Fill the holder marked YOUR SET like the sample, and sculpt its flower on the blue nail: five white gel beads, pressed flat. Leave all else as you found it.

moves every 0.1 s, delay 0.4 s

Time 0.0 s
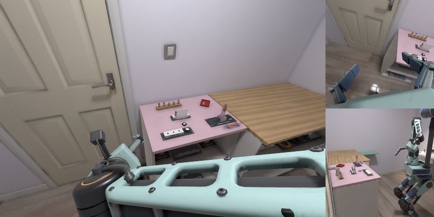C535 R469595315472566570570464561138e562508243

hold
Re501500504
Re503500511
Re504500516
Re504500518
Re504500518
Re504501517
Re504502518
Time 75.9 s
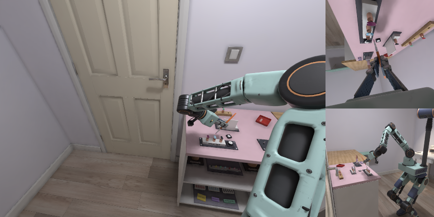C535 R583614376578557524471500596007e574527301

R508495497501500503500
R519492493502501506500
R532497488503502510500e512484464
R541504486504502513500
R545507484505502515500
R546507484505503515500
R545507484504503515500
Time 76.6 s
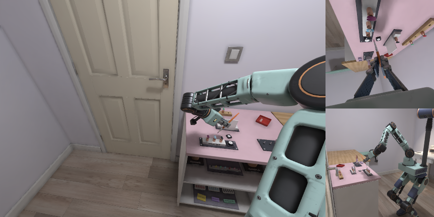C535 R587612375576560524472497596007e576525295

R546507484504503515500
R547506483504504515500
R545507484504504515500
R546507484504504515500
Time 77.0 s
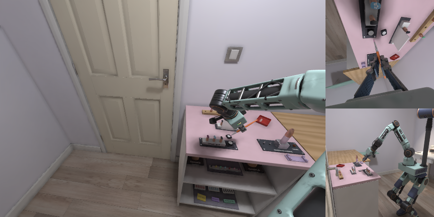C535 R606615368563574526477485596007e584520277

R546507484503504514500
R545507484502504514500
R545507484502504514500
R545507483502504515500
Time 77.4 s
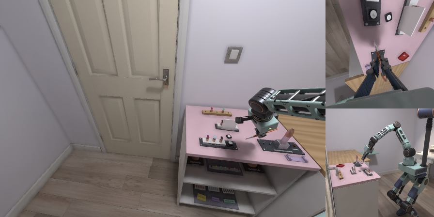C535 R626618361545585528487476596007e595524261

R545508483502504515500
R542510485502504513500
R537513487501504511500
R526519491500503508500
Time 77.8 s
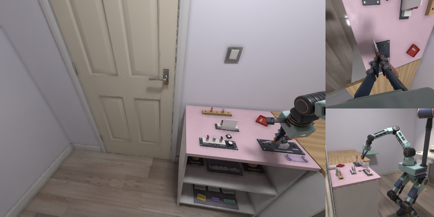C535 R646621354527592529499470595007e608536251

R513523496500501504500
R504519499
R501513499
hold
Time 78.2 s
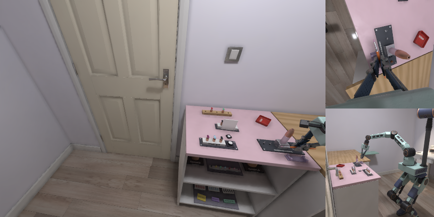C535 R663624348510595531510468594007e619551248

R500501500
hold
hold
hold
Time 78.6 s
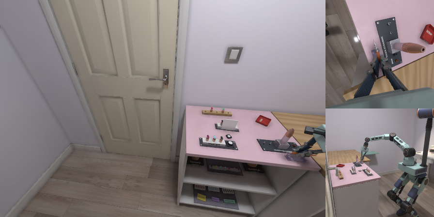C535 R668633346505595531513469594007e622557249

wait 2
R499509500
R499516500e504509498
R499516500
R499510500
R499505500
hold
